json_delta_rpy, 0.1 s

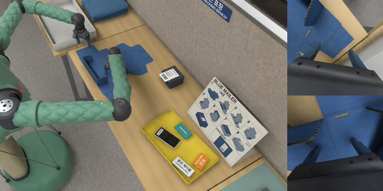R 743 37 17, -1 26 -97, -100 -4 0, 100. L 643 310 85, 1 -5 -100, -50 86 -5, 90. Base. Camera 285 -1200 1421, 30 53 -79, 87 -49 1

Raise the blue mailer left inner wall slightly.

{"left": {"position": {"x": 2.4, "y": 2.5, "z": -6.3}, "rotation": {"roll": -0.3, "pitch": -0.1, "yaw": -4.3}}}
